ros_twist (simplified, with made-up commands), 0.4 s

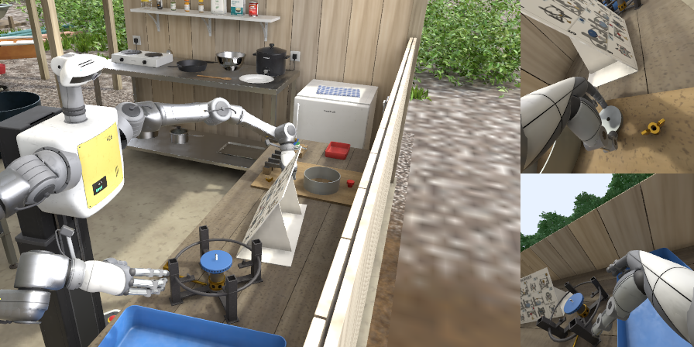R 430 -356 251, 20 84 -50, 97 -23 0, 104, tips 9 -10 133, 25 112 135, 7 113 135, -11 113 131. L 623 594 24, 0 2 -100, -39 92 2, 33, tips 14 -17 129, 17 -84 131, 7 -49 68, -11 -46 60. Base. Camera 875 -1102 933, -19 87 -45, 97 23 3

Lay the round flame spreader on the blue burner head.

right_twist: {linear: {x: 0.001, y: 0.002, z: 0.000}, angular: {x: 0.00, y: 0.00, z: 0.00}}
right_gripper: {position: 0.104}
right_thumb: {thumb_x: 0.000, thumb_y: 0.000, thumb_z: 0.000}
right_index: {index_x: 0.000, index_y: 0.000, index_z: 0.000}
right_middle: {middle_x: 0.000, middle_y: 0.000, middle_z: 0.000}
right_ring: {ring_x: 0.000, ring_y: 0.000, ring_z: 0.000}
left_twist: {linear: {x: 0.001, y: 0.002, z: 0.138}, angular: {x: 0.00, y: 0.00, z: 0.00}}
left_gripper: {position: 0.014}
left_thumb: {thumb_x: 0.000, thumb_y: 0.000, thumb_z: 0.000}
left_index: {index_x: 0.000, index_y: 0.001, index_z: -0.004}
left_middle: {middle_x: 0.000, middle_y: 0.000, middle_z: 0.000}
left_ring: {ring_x: 0.000, ring_y: 0.000, ring_z: 0.000}
cmd_vel: {linear: {x: 0.000, y: 0.000}, angular: {z: 0.000}}
